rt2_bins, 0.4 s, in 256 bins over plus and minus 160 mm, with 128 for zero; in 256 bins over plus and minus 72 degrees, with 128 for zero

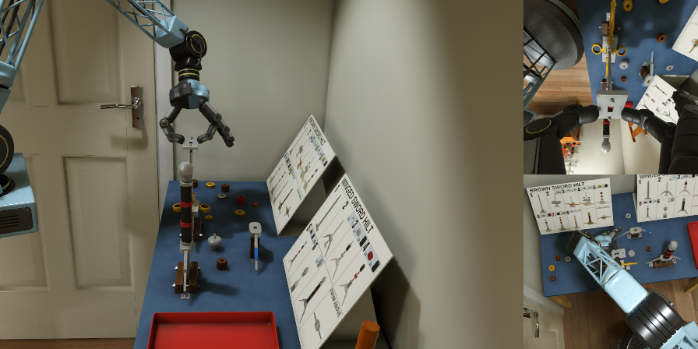R 600 29 290, -15 -51 -85, 93 -35 5, 34, tips 0 -30 158, 30 108 169, 0 27 161, -30 108 169. Camera 113 -1361 791, 42 82 -37, 90 -44 4

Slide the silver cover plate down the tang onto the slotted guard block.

0 128 128 121 128 128 128 223 128 128 128 128 128 128 128 128 128 128 128 128
